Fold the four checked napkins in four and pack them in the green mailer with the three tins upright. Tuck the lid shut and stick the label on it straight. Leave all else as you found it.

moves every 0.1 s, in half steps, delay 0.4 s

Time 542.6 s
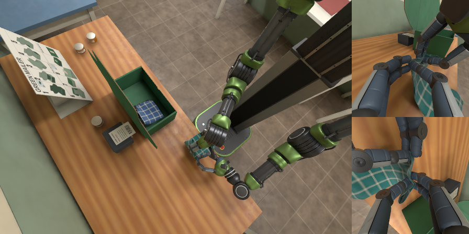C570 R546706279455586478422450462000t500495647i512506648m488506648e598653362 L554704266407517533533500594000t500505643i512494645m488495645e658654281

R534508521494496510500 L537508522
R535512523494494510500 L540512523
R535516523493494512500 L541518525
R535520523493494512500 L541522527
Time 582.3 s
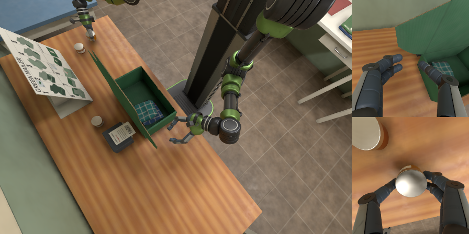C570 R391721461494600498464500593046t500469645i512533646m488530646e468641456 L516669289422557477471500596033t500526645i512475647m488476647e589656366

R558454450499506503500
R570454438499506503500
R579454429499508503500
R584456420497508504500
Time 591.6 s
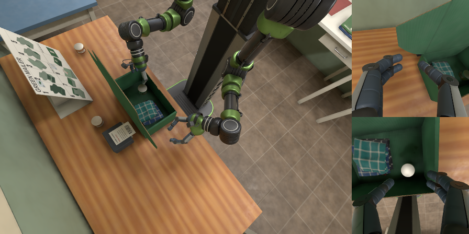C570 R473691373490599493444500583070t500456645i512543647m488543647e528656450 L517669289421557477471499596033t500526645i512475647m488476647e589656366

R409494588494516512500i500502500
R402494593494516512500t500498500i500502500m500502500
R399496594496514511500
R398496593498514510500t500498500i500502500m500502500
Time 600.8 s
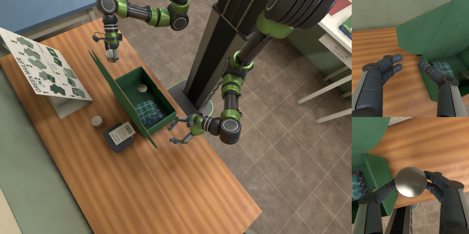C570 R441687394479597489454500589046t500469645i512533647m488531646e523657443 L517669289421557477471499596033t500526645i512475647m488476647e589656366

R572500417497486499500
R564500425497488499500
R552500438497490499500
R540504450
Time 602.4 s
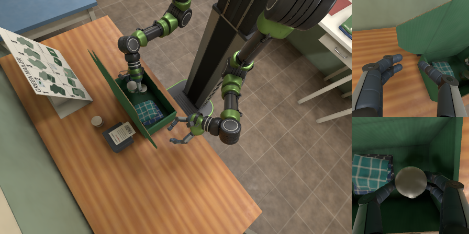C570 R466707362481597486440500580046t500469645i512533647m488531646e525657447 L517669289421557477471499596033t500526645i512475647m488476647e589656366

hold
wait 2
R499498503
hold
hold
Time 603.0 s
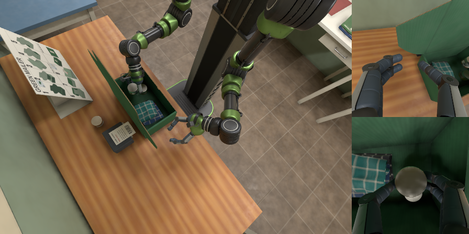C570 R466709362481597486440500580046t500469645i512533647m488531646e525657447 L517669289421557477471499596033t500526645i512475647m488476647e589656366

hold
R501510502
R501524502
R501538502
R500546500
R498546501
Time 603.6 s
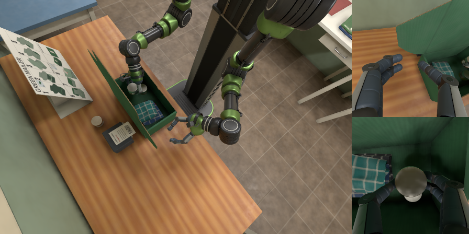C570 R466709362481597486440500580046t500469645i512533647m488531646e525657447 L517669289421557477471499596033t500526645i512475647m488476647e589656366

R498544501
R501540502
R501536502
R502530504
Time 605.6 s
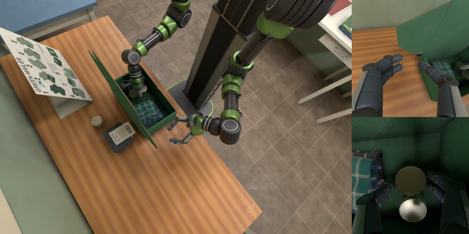C570 R465725362481597486440500580059t500462645i512539647m488537646e524657446 L517669289421557477471499596033t500526645i512475647m488476647e589656366

hold
R503486501 L495506513502496495500m500499500
R503470501 L487514524506492488500t500501500
R504452503 L478522537508488480500
R502442504 L473526546511484477500i500499500m500498500
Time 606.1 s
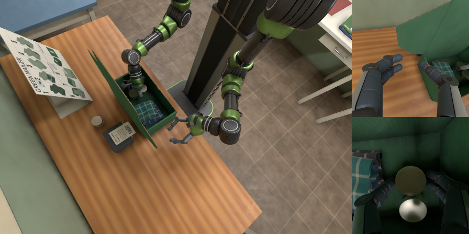C570 R465725362481597486440500580065t500458646i512541647m488541646e524657446 L517669289421557477471499596033t500526645i512475647m488476647e589656366

R502436504 L469530552512482474500t500501500
R502434504t500499500i500501500 L467532556513480472500t500501500i500498500
R502432504499498503500 L467534556513480472500
R502428504t500498500i500502500m500502501 L466536554513480472500t500501500m500499500
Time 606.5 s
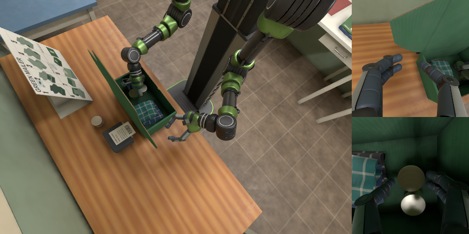C570 R466719362481597486440500580065t500458646i512541647m488541646e525657447 L513673294428565475466498594035t500527646i512475647m488475647e592656368

R503426505495496504500 L469536550513480472500t500501500
R502424508494496507500t500498500i500502500m500502500 L471536547512482474500t500501500i500499500m500499500
R501424511494494510500 L478534537511484477500t500501500
R500426513492494511500t500498500i500502500m500502500 L482532528508488480500
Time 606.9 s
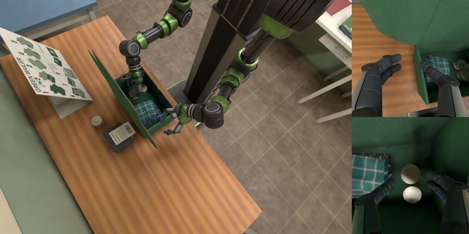C570 R466707362480597485440500580067t500458646i512541647m488541646e525657448 L508679302444578473455498589037t500527646i512473647m488473647e598655369

R497434512490492511500 L489530519508490485500
R498444514490492511500t500498500i500502500m500502500 L492530511507492488500
R494456516488490512500i500502500 L494530507508494489500
R490466520488486512500t500498500i500503500m500502500 L495530504506494490500
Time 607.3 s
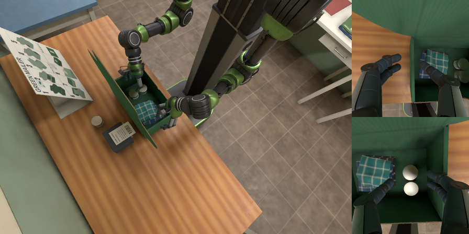C570 R465695363476595481438500578070t500456646i512543647m488543647e527657449 L504685309458587474446500584039t500528646i512473647m488473647e599655365

R482472524489484514500i500502500 L497528504506496493500
R480476527489482514500t500497500i500502500m500503500 L497526504504496494500
R480482527488484512500i500502500m500502500 L499522503504496494500
R482486524489486510500 L498516501
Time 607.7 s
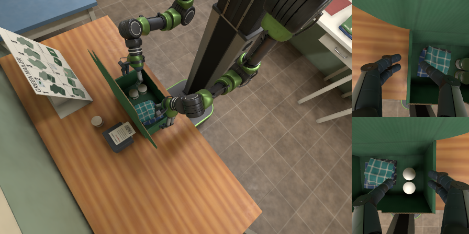C570 R464687366471592473433501574074t500454646i512545647m488545647e530656451 L503691310466591476442500582039t500529646i512472647m488473647e598656363

R489490514 L500510500
R494494507497496504500 L501504502502500499500
hold
hold
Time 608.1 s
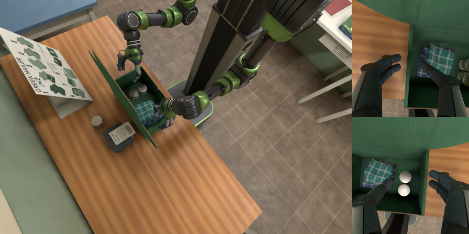C570 R461683370468588464426500568079t500451646i512547647m488547647e533656451 L502695311469592477441500580039t500529646i512472647m488473647e597656362

hold
L502506499t500499500i500501500m500501500
L504516498t500497500i500503500m500503500
L504524498t500496499i500504499m500503499
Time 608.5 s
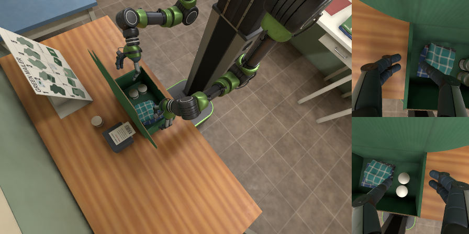C570 R460683370467587463425500566079t500451646i512548647m488547647e533656451 L502695311470593478441500580039t500529646i512472647m488473647e597656362

L505530497t500497500m500504500
L504532498t500497499i500503499m500503499
L504532498t500495499i500505499m500504499
L504528498t500499500i500501500m500501500
L504522498t500497500i500502500m500502500
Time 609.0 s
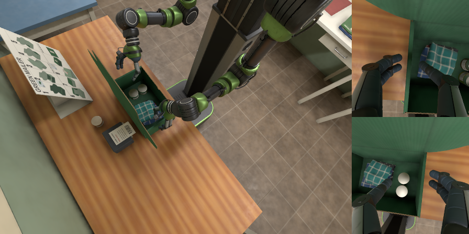C570 R460683370467587463425500566079t500451646i512548647m488547647e533656451 L502699310470593478441500580033t500525645i512476647m488475646e597656362

Lt500500501m500501501
Lt500498500i500502500m500501500
Lt500501500i500499500m500499500
Li500500501m500500501
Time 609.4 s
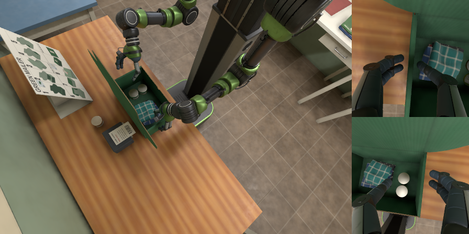C570 R460683370467587463425500566079t500451646i512548647m488547647e533656451 L503704310470593478441500580027t500523645i512478646m488478646e597656362

Lm500500501
Lm500501500
Lt500496501i500506500m500506500
hold
Li500506500m500506500
Lt500494500i500506500m500506500
Lt500494500i500506500m500506500
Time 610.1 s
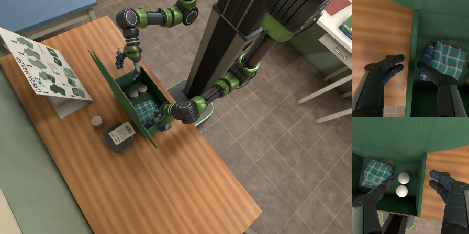C570 R460683370467587463425500566079t500451646i512548647m488547647e533656451 L503705310470593478441500580026t500522645i512480647m488480647e597656362

Lt500494500i500506500m500506500
Lt500494500i500506500m500506500
Lt500500499i500506499m500506499
Lt500497499i500503499m500503499
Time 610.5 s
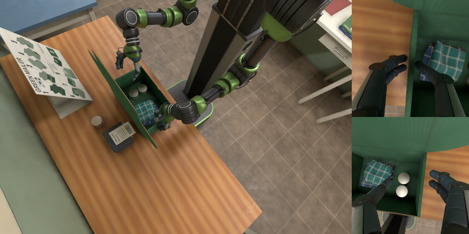C570 R460683370467587463425500566079t500451646i512548647m488547647e533656451 L503705310470593478441500580012t500516646i512487647m488487647e597656362

Lt500493497i500505498m500504498
L501500502t500489496i500506497m500506497
Li500507497
Lt500489496m500507497
Lt500490496i500508497
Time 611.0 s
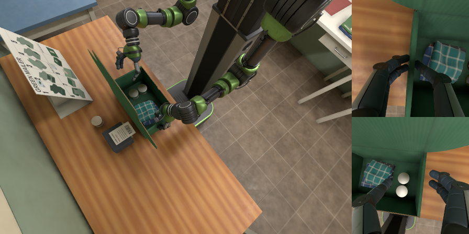C570 R460683370467587463425500566079t500451646i512548647m488547647e533656451 L503705310470593478441500580007t500515646i512491647m488491647e597656362

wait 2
L507498497
L511498490
L516500486
L519500480
L523500478
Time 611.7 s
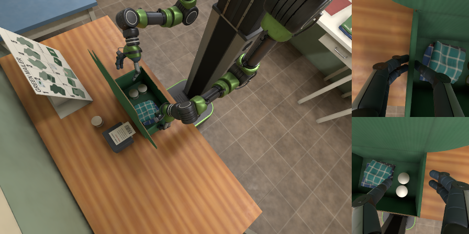C570 R460683370467587463425500566079t500451646i512548647m488547647e533656451 L503705310470593478441500580005t500513646i512491647m488491647e597656362

L524498475
L524498475
L524498475
L522500476
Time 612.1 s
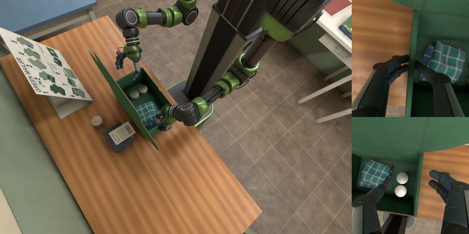C570 R460683370467587463425500566079t500451646i512548647m488547647e533656451 L505705307470593478441500580005t500513646i512491647m488491647e596656363

L521500479
L518498482
L516498486
hold
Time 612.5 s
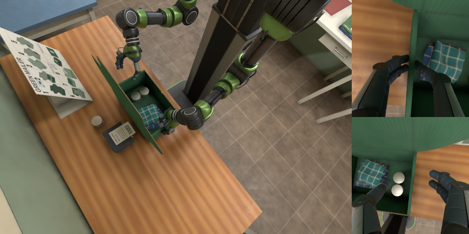C570 R460683370467587463425500566079t500451646i512548647m488547647e533656451 L509705303470593478441500580005t500513646i512491647m488491647e596656364

hold
hold
hold
L506500495
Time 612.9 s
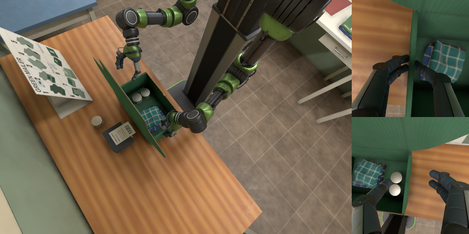C570 R460683370467587463425500566079t500451646i512548647m488547647e533656451 L511705300470593478441500580005t500513646i512491647m488491647e595656364

L514500487
L520498477
L525498473
L527498469
L530500466
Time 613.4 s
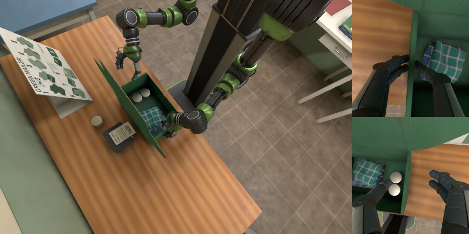C570 R460683370467587463425500566079t500451646i512548647m488547647e533656451 L512705299470593478441500580005t500513646i512491647m488491647e594656364

L531500463
L533498462
L534498460
L536500459
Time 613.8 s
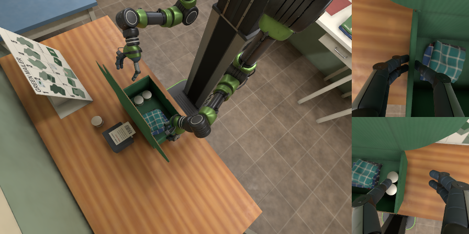C570 R460683370467587463425500566079t500451646i512548647m488547647e533656451 L516705294470593478441500580005t500513646i512491647m488491647e593656363

L538498458
L539498457
L539498455
L537500456
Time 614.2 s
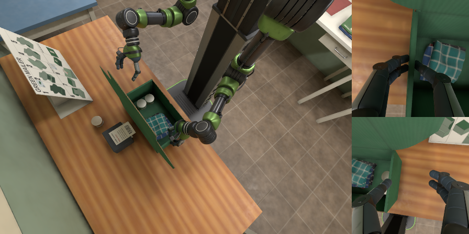C570 R460683370467587463425500566079t500451646i512548647m488547647e533656451 L521705288470593478441500580005t500513646i512491647m488491647e590657361

L538498458
L536500459
L537498461
L535498461
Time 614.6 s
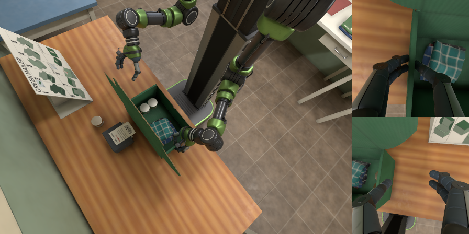C570 R460683370467587463425500566079t500451646i512548647m488547647e533656451 L527705280469593478441500581005t500513646i512491647m488491647e588657358

L532500465
L528498467
L526498470
L523498474
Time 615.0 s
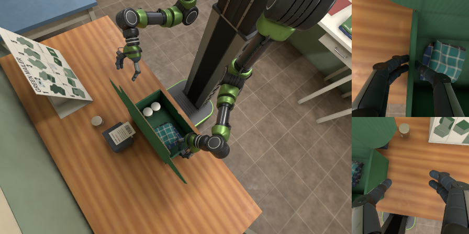C570 R460683370467587463425500566079t500451646i512548647m488547647e533656451 L533705274469593478441500581005t500513646i512491647m488491647e586657354

L521498479
L516498483
L511500490
hold
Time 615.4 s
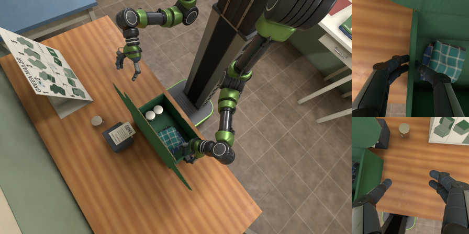C570 R460683370467587463425500566079t500451646i512548647m488547647e533656451 L537705268470593478441500580005t500513646i512491647m488491647e585657350

hold
hold
R488508494498498501500
R475516485497496504500m500501500
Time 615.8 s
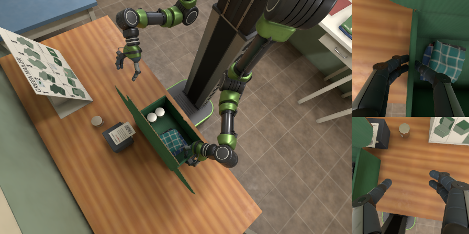C570 R460683370467587463425500566079t500451646i512548647m488547647e533656451 L539705266470593478441500580005t500513646i512491647m488491647e585657348

R462526476495492504500
R453532471494492505500
R447536468492490506500
R443538463492490506500t500499500i500501500m500501500 L503498501
R440538462492490506500
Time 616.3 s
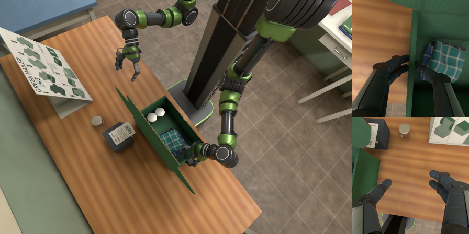C570 R457684369467586462424500565079t500451646i512548647m488547647e531656449 L539705266470593478441500580005t500513646i512491647m488491647e585657348

R439540460494492505500
R442538461495494504500
R444536460495496504500
R447534459 Li500509496m500506498
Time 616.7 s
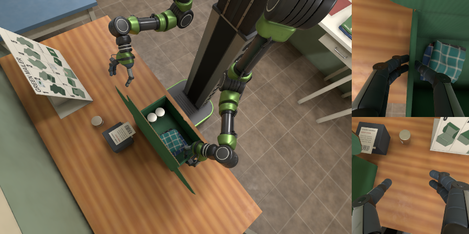C570 R448691363467583456421500561080t500451646i512548647m488548647e523657444 L539705266470593478441500580005t500513646i512491647m488491647e585657348

R453532458
R469522468
hold
hold
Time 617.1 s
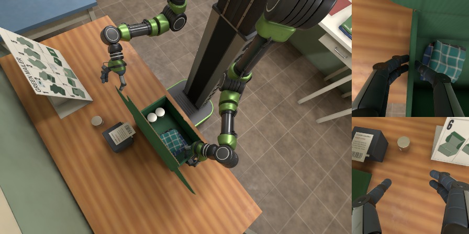C570 R438697356466581453419500558081t500451646i512548647m488548647e515657438 L539705266470593478441500580005t500513646i512491647m488491647e585657348

hold
hold
R495506485
R486516467
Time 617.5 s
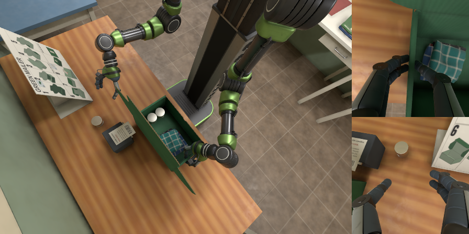C570 R433701351466581452418500558081t500451646i512548647m488548647e510656435 L539705266470593478441500580005t500513646i512491647m488491647e585657348

R478526444
R473532433
R469536424
R467536421
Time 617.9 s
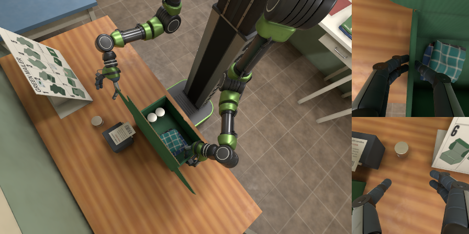C570 R433701350466581452418500558081t500451646i512548647m488548647e509656434 L539705266470593478441500580005t500513646i512491647m488491647e585657348

R469536422
R471534425
R477530438
R481522451
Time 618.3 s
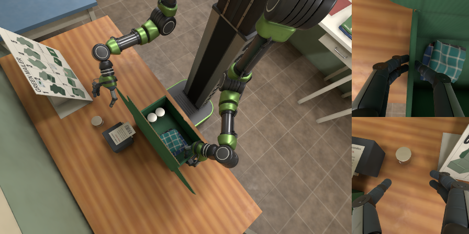C570 R428707338466581452418500558081t500451646i512548647m488548647e500654426 L539705266470593478441500580005t500513646i512491647m488491647e585657348

R488512470
hold
R499500498
hold
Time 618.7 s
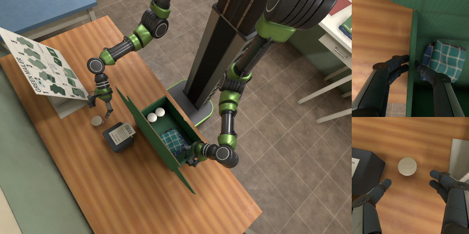C570 R423713326466581452418500558081t500451646i512548647m488548647e491649417 L539705266470593478441500580005t500513646i512491647m488491647e585657348

hold
R499506498
R496514495
R493522490t500504500i500497500m500497500
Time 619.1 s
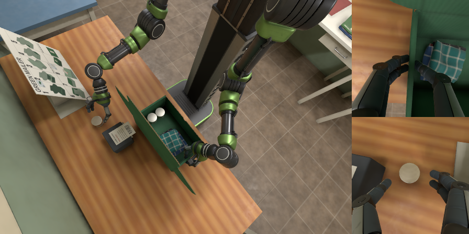C570 R422714323466581452418500558081t500451646i512548647m488548647e490648416 L539705266470593478441500580005t500513646i512491647m488491647e585657348

R492528488t500501500i500499500m500499500
R494530487t500503500i500497500m500497500
R491532486t500500499i500499500m500499500
R492532488i500500499m500500499
R492530488i500501500
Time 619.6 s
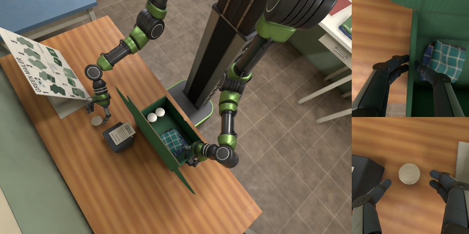C570 R421717322466581452418500558078t500452646i512547647m488547647e488647413 L539705266470593478441500580005t500513646i512491647m488491647e585657348

R496526491i500501500
R497520493
Ri500499500
Rt500500501i500499500m500500501
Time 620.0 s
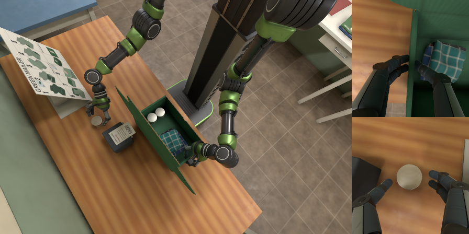C570 R419722319466581452418500558076t500453645i512546646m488546646e483644409 L539705266470593478441500580005t500513646i512491647m488491647e585657348

hold
hold
Rm500499500
hold
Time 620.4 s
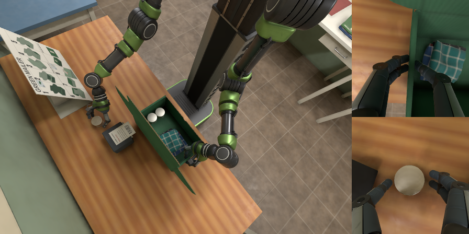C570 R419726318466581452418500558077t500453645i512547646m488547646e481641407 L539705266470593478441500580005t500513646i512491647m488491647e585657348

Rt500508500i500491500m500492500
Rt500511500i500488500m500488500
Rt500511500i500488500m500488500
Rt500512500i500488500m500488500
Rt500503499i500498500m500498500
Rt500508498i500494499m500495499
Rt500513497i500490498m500491498
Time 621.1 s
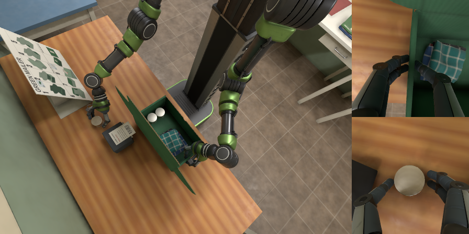C570 R419726318466581452418500558061t500460646i512538647m488539647e481641407 L539705266470593478441500580005t500513646i512491647m488491647e585657348

Rt500517496i500486497m500488497
Rt500515496
Rt500516496i500486497m500486497
hold
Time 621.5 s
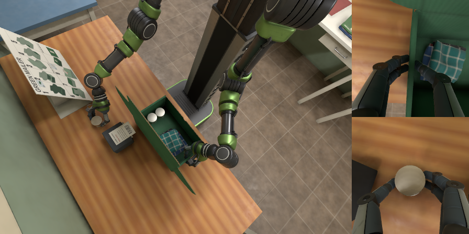C570 R419726318466581452418500558050t500466645i512533647m488533647e481641407 L539705266470593478441500580005t500513646i512491647m488491647e585657348

Ri500486497
hold
hold
R503490505
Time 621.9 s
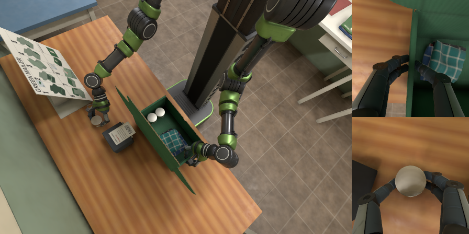C570 R419726318466581452418500558047t500468645i512532646m488532646e481641407 L539705266470593478441500580005t500513646i512491647m488491647e585657348

R504482509
R506472517
R508468521
R509464524
R511464528
R514464535
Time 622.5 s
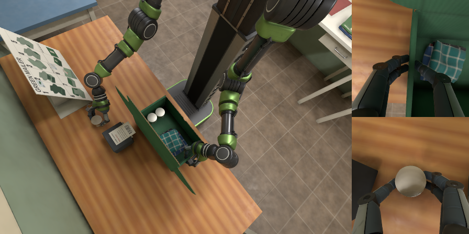C570 R419724319466581452418500558047t500468645i512532646m488532646e483643409 L539705266470593478441500580005t500513646i512491647m488491647e585657348

R516466543
R522468556500502500500
R529470566500504500500
R536470576
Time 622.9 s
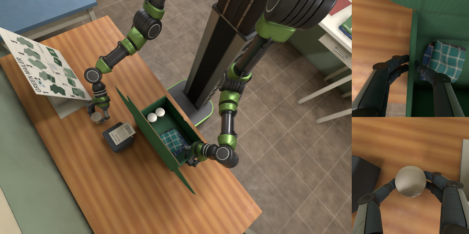C570 R420719322466581452418500558047t500468645i512532646m488532646e488647414 L539705266470593478441500580005t500513646i512491647m488491647e585657348

R541470582500506500500
R544468583500506500500
R547470582500506500500
R549468572500506500500
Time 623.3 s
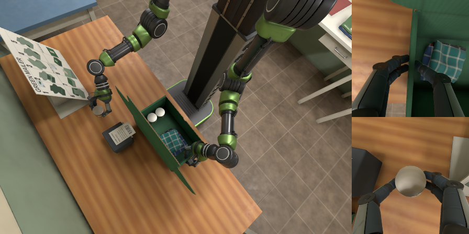C570 R424714331466581453419500559047t500468645i512532646m488532646e497652423 L539705266470593478441500580005t500513646i512491647m488491647e585657348

R552468564500506500500
R554464554500508500500
R557462546500510500500
R563458539500510500500
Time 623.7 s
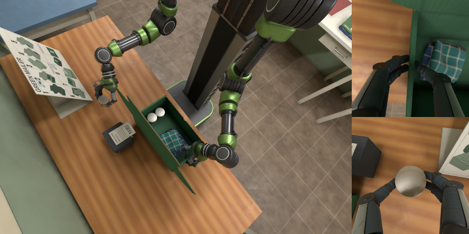C570 R431709345464581454421500561047t500468645i512532646m488532646e509656434 L539705266470593478441500580005t500513646i512491647m488491647e585657348

R565454535500512500500
R567452535500514500500
R568450532500514500500
R569450529500514500500
